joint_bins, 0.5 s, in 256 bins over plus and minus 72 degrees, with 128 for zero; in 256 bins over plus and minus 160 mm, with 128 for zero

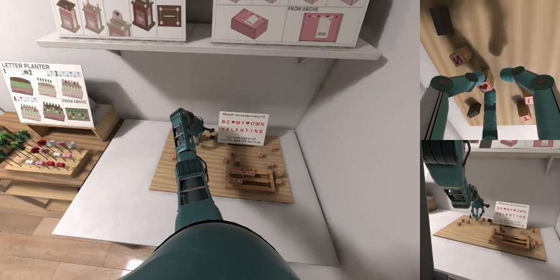R joints -19 49 51 -36 -74 -114, 672 138 52, 12 4 -99, -73 68 -6, 25, tips 0 -18 152, 22 13 153, -17 10 153. Torso joints 614. Base. Camera 107 7 725, 64 6 -76, 9 -100 0

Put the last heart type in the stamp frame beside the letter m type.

136 151 117 130 94 160 18 128 128 128 128 128 128 128 128 128 128 128 128 128
